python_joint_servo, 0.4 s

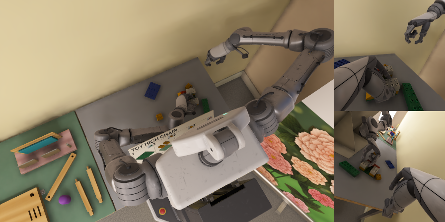R joints 54 86 -81 110 122 -36 -66, 497 -387 135, 1 0 -100, 23 97 0, 15, tips 16 29 122, 18 73 123, 7 47 80, -11 43 71. L joints 40 15 -99 100 -21 -53 138, 377 -213 45, -10 -68 -73, -99 15 0, 12, tips 16 -33 133, 18 -73 135, 7 -48 68, -11 -47 60. Torso joints 815. Base. Camera 16 186 1335, 28 -18 -94, -45 -89 4
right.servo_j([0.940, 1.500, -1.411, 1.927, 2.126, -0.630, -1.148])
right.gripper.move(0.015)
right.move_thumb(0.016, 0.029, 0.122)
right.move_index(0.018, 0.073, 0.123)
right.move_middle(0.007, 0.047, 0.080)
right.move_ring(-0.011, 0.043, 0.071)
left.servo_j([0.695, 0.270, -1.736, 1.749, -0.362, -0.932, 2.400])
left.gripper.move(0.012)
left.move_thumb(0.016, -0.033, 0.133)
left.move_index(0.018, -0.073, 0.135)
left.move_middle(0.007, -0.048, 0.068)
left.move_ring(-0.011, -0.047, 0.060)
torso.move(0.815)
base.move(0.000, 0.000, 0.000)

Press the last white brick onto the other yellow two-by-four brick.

right.servo_j([0.941, 1.500, -1.409, 1.924, 2.129, -0.634, -1.150])
right.gripper.move(0.014)
right.move_middle(0.007, 0.047, 0.079)
left.servo_j([0.694, 0.267, -1.738, 1.741, -0.355, -0.933, 2.396])
left.gripper.move(0.000)
left.move_thumb(0.020, -0.070, 0.116)
left.move_index(0.023, -0.035, 0.117)
torso.move(0.813)
